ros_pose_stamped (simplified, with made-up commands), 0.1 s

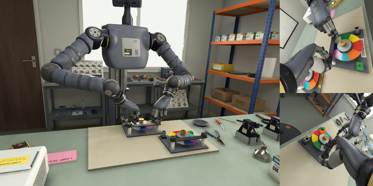R 398 -133 80, -1 1 -100, -5 100 1, 43, tips 14 16 124, 24 74 126, 6 74 125, -10 40 63, -22 39 57. L 439 17 81, 0 0 -100, -37 93 0, 27, tips 17 -27 124, 24 -68 125, 6 -69 125, -10 -43 56, -22 -42 51. Base. Camera 1148 -489 444, -85 46 -24, 47 88 3
right_pose: {position: {x: 0.3982, y: -0.1334, z: 0.0799}, orientation: {x: 0.026, y: -1.000, z: -0.005, w: 0.007}}
right_gripper: {position: 0.0432}
right_thumb: {thumb_x: 0.0141, thumb_y: 0.0158, thumb_z: 0.1242}
right_index: {index_x: 0.0239, index_y: 0.0743, index_z: 0.1259}
right_middle: {middle_x: 0.0063, middle_y: 0.0737, middle_z: 0.1252}
right_ring: {ring_x: -0.0097, ring_y: 0.0401, ring_z: 0.0627}
right_little: {little_x: -0.0218, little_y: 0.0393, little_z: 0.0569}
left_pose: {position: {x: 0.4393, y: 0.0167, z: 0.0807}, orientation: {x: 0.190, y: -0.982, z: -0.002, w: 0.000}}
left_gripper: {position: 0.0269}
left_thumb: {thumb_x: 0.0168, thumb_y: -0.0268, thumb_z: 0.1241}
left_index: {index_x: 0.0235, index_y: -0.0683, index_z: 0.1248}
left_middle: {middle_x: 0.0055, middle_y: -0.0689, middle_z: 0.1251}
left_ring: {ring_x: -0.0104, ring_y: -0.0430, ring_z: 0.0560}
left_little: {little_x: -0.0219, little_y: -0.0415, little_z: 0.0512}
base: {forward: 0.0000, left: 0.0000, turn_left: 0.000}

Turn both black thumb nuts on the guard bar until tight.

right_pose: {position: {x: 0.3981, y: -0.1331, z: 0.0803}, orientation: {x: 0.027, y: -1.000, z: -0.004, w: 0.006}}
right_gripper: {position: 0.0414}
right_thumb: {thumb_x: 0.0151, thumb_y: 0.0188, thumb_z: 0.1242}
right_index: {index_x: 0.0239, index_y: 0.0748, index_z: 0.1260}
right_middle: {middle_x: 0.0066, middle_y: 0.0740, middle_z: 0.1257}
right_ring: {ring_x: -0.0097, ring_y: 0.0400, ring_z: 0.0643}
right_little: {little_x: -0.0208, little_y: 0.0393, little_z: 0.0589}
left_pose: {position: {x: 0.4386, y: 0.0167, z: 0.0807}, orientation: {x: 0.190, y: -0.982, z: -0.002, w: 0.000}}
left_gripper: {position: 0.0370}
left_thumb: {thumb_x: 0.0154, thumb_y: -0.0205, thumb_z: 0.1240}
left_index: {index_x: 0.0235, index_y: -0.0722, index_z: 0.1248}
left_middle: {middle_x: 0.0065, middle_y: -0.0729, middle_z: 0.1251}
left_ring: {ring_x: -0.0104, ring_y: -0.0420, ring_z: 0.0600}
left_little: {little_x: -0.0218, little_y: -0.0407, little_z: 0.0541}
